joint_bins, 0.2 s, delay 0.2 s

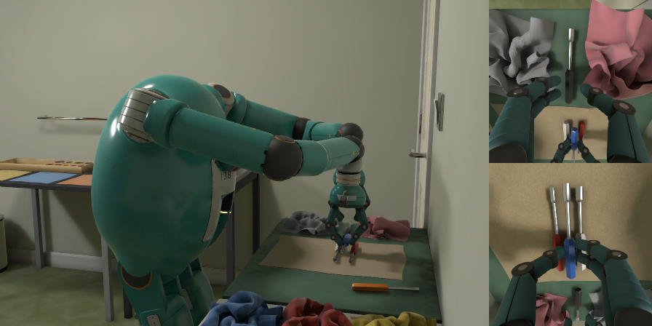R joints 80 23 -70 80 76 -89 -108, 453 16 859, -1 -1 -100, -100 1 1, 13, tips 0 -16 145, 12 14 146, -12 14 147. L joints 60 51 -52 103 -108 96 56, 444 191 874, 1 1 -100, 100 -5 1, 28, tips 0 23 145, 12 -22 147, -12 -22 146. Torso joints 486. Base. Camera 572 -1354 1299, -27 95 -17, 96 27 -1

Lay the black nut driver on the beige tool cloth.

128 128 128 128 128 128 128 0 128 128 128 128 128 128 128 128 128 125 128 128 128 127 125 127 51 128 131 129 128 124 129 128 126 129 128 128 128 128
